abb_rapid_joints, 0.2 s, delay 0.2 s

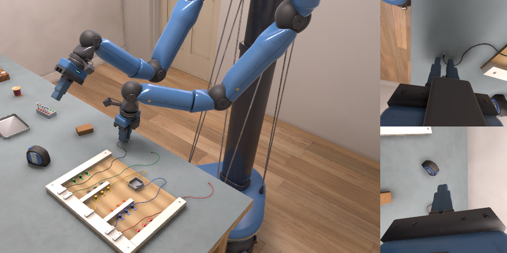R joints 8 26 106 9 -86 80, 691 -271 222, 72 6 -69, 68 6 73, 0. L joints -37 29 74 8 -93 142, 512 -151 22, 5 -21 -98, 97 24 0, 16. Torso joints 639. Camera 1115 710 821, -61 -54 -58, -69 72 6
T_ROB_R: MoveAbsJ [8.5,25.8,105.8,9.4,-85.7,79.8], vmax, fine, tool0;
T_ROB_R: g_MoveTo 0.0;
T_ROB_L: MoveAbsJ [-37.3,29.2,73.9,7.7,-93.2,142.2], vmax, fine, tool0;
T_ROB_L: g_MoveTo 16.1;
Set_torso [638.9];

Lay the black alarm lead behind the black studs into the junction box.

T_ROB_R: MoveAbsJ [8.5,26.0,105.3,9.5,-85.5,79.7], vmax, fine, tool0;
T_ROB_R: g_MoveTo 0.1;
T_ROB_L: MoveAbsJ [-38.0,30.7,69.6,6.1,-92.1,142.7], vmax, fine, tool0;
T_ROB_L: g_MoveTo 0.1;
